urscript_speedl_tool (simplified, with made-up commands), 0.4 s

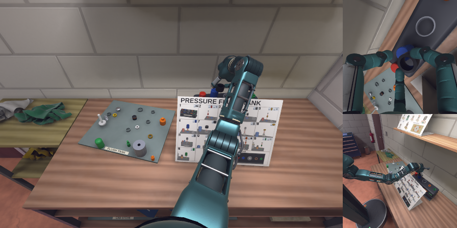R 234 403 623, -3 86 50, 4 50 -86, 37, tips 0 -23 150, 25 15 152, -25 14 152. Base. Camera 651, 0 70 71, 100 0 0

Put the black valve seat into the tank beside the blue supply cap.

speedl(in_tool([0.145, 0.040, 0.091, 0.00, 0.05, 0.08]), a=5)
rq_move(217)
set_thumb([0.000, 0.000, 0.000])
set_index([0.000, 0.000, 0.000])
set_middle([0.000, 0.000, 0.000])
set_base([0.000, 0.000, 0.000])
